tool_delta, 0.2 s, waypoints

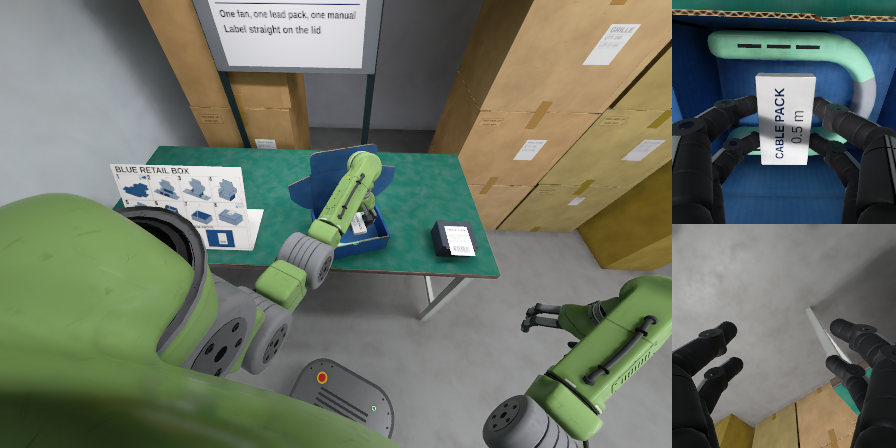R 514 641 124, 0 100 0, -75 0 66, 79, tips 18 -48 147, 18 47 147, -18 47 147, -18 -48 147. L 74 705 512, 0 100 0, -97 0 -24, 41, tips 18 29 147, 18 -28 146, -18 -27 146, -18 29 146. Base. Camera 790, 0 81 58, 100 0 0

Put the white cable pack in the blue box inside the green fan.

R500500500500500500501t500500500m500500500r500500500 L499499541500500500485t500490497i500513496m500514496r500487497
